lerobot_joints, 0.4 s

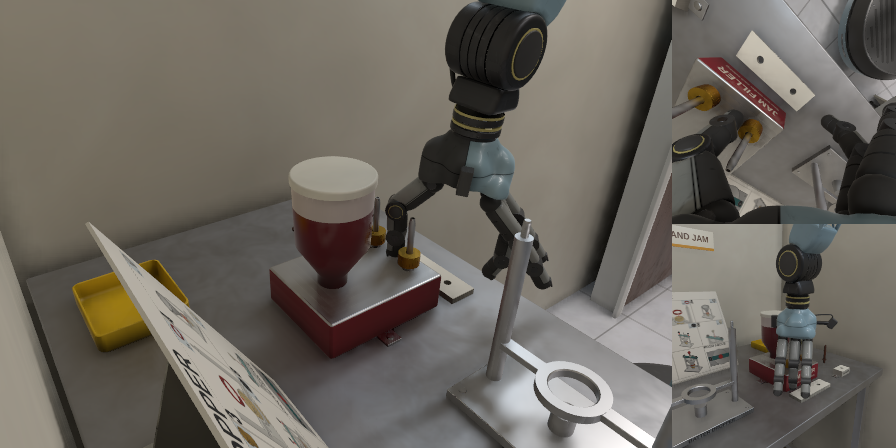R joints 18 35 23 118 -33 28 -125, 650 4 875, 8 -3 -100, -90 42 -8, 107, tips 0 -68 176, 30 124 157, 0 63 178, -30 124 157. Torso joints 499. Camera 911 573 1268, -16 -85 -50, -98 18 1
{"j1.pos": 17.7, "j2.pos": 35.2, "j3.pos": 23.0, "j4.pos": 118.1, "j5.pos": -32.7, "j6.pos": 28.1, "j7.pos": -125.1, "grip.pos": 70, "thumb_x.pos": 0.0, "thumb_y.pos": -67.8, "thumb_z.pos": 175.7, "index_x.pos": 30.3, "index_y.pos": 124.4, "index_z.pos": 157.2, "middle_x.pos": 0.0, "middle_y.pos": 62.8, "middle_z.pos": 178.3, "ring_x.pos": -30.3, "ring_y.pos": 124.2, "ring_z.pos": 157.2, "t1.pos": 498.7}

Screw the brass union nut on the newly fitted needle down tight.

{"j1.pos": 18.1, "j2.pos": 35.3, "j3.pos": 23.0, "j4.pos": 117.9, "j5.pos": -32.7, "j6.pos": 28.3, "j7.pos": -125.5, "grip.pos": 69, "thumb_x.pos": 0.0, "thumb_y.pos": -64.9, "thumb_z.pos": 175.7, "index_x.pos": 30.3, "index_y.pos": 124.3, "index_z.pos": 157.3, "middle_x.pos": 0.0, "middle_y.pos": 62.7, "middle_z.pos": 178.2, "ring_x.pos": -30.3, "ring_y.pos": 124.5, "ring_z.pos": 157.0, "t1.pos": 498.7}
